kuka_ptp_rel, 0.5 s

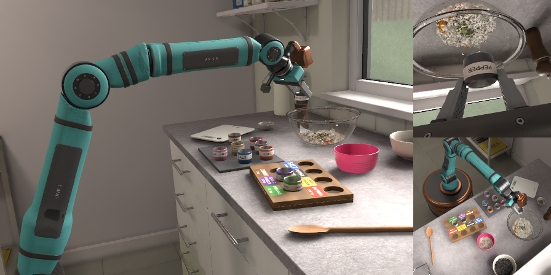R joints 14 16 74 17 48 -22, 953 -174 186, 71 4 -71, -4 100 2, 43. Camera -75 -1156 410, 52 81 -25, 83 -56 -7

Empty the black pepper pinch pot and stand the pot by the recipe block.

PTP_REL {A1 0.92, A2 2.65, A3 -3.86, A4 4.89, A5 1.79, A6 41.95}
GRIP(35.4)
